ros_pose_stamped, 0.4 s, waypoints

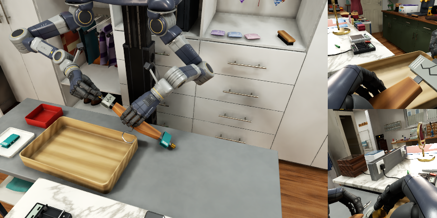R 481 80 216, -1 83 -56, 94 20 28, 9, tips 15 34 124, 23 58 125, 6 58 126, -10 43 56, -22 42 51. L 484 200 143, 2 -63 -78, -98 15 -14, 40, tips 15 -19 124, 21 -74 125, 4 -75 125, -13 -74 121, -28 -70 110. Base. Camera 1142 561 743, -75 -24 -61, -31 95 0
right_pose: {position: {x: 0.4811, y: 0.0800, z: 0.2157}, orientation: {x: -0.503, y: -0.727, z: -0.380, w: 0.273}}
right_gripper: {position: 0.0092}
right_thumb: {thumb_x: 0.0146, thumb_y: 0.0335, thumb_z: 0.1238}
right_index: {index_x: 0.0230, index_y: 0.0576, index_z: 0.1246}
right_middle: {middle_x: 0.0056, middle_y: 0.0578, middle_z: 0.1255}
right_ring: {ring_x: -0.0101, ring_y: 0.0434, ring_z: 0.0556}
right_little: {little_x: -0.0221, little_y: 0.0425, little_z: 0.0510}
left_pose: {position: {x: 0.4837, y: 0.1999, z: 0.1431}, orientation: {x: 0.598, y: -0.729, z: 0.263, w: 0.204}}
left_gripper: {position: 0.0399}
left_thumb: {thumb_x: 0.0154, thumb_y: -0.0193, thumb_z: 0.1245}
left_index: {index_x: 0.0211, index_y: -0.0737, index_z: 0.1253}
left_middle: {middle_x: 0.0043, middle_y: -0.0747, middle_z: 0.1250}
left_ring: {ring_x: -0.0127, ring_y: -0.0736, ring_z: 0.1213}
left_little: {little_x: -0.0284, little_y: -0.0697, little_z: 0.1095}
base: {forward: 0.0000, left: 0.0000, turn_left: 0.000}

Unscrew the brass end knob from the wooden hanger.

right_pose: {position: {x: 0.4810, y: 0.0788, z: 0.2150}, orientation: {x: -0.151, y: -0.872, z: -0.458, w: 0.086}}
right_gripper: {position: 0.0000}
right_thumb: {thumb_x: 0.0141, thumb_y: 0.0495, thumb_z: 0.1186}
right_index: {index_x: 0.0216, index_y: 0.0512, index_z: 0.1224}
right_middle: {middle_x: 0.0055, middle_y: 0.0470, middle_z: 0.1206}
right_ring: {ring_x: -0.0102, ring_y: 0.0436, ring_z: 0.0554}
right_little: {little_x: -0.0217, little_y: 0.0424, little_z: 0.0510}
left_pose: {position: {x: 0.4839, y: 0.1999, z: 0.1434}, orientation: {x: 0.597, y: -0.728, z: 0.267, w: 0.206}}
left_gripper: {position: 0.0254}
left_thumb: {thumb_x: 0.0166, thumb_y: -0.0586, thumb_z: 0.1104}
left_index: {index_x: 0.0200, index_y: -0.0515, index_z: 0.1194}
left_middle: {middle_x: 0.0043, middle_y: -0.0621, middle_z: 0.1212}
left_ring: {ring_x: -0.0122, ring_y: -0.0686, ring_z: 0.1204}
left_little: {little_x: -0.0277, little_y: -0.0673, little_z: 0.1085}
base: {forward: -0.0001, left: 0.0001, turn_left: 0.000}
